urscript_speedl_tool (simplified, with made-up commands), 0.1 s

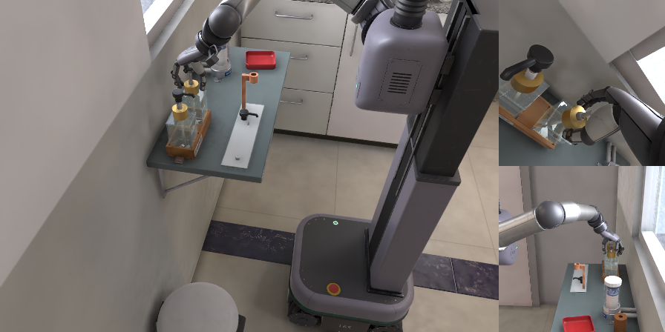R -145 609 911, 2 100 -2, -96 3 29, 47, tips 13 10 104, 20 69 105, 5 69 105, -8 34 54. Base. Camera 742, 1 70 71, 100 -1 0

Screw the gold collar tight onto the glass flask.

speedl(in_tool([-0.003, 0.005, -0.004, 0.01, 0.00, -1.82]), a=5)
rq_move(107)
set_thumb([0.000, 0.000, 0.000])
set_index([0.000, 0.000, 0.000])
set_middle([0.000, 0.000, 0.000])
set_ring([0.000, 0.000, 0.000])
set_base([0.000, 0.000, 0.00])
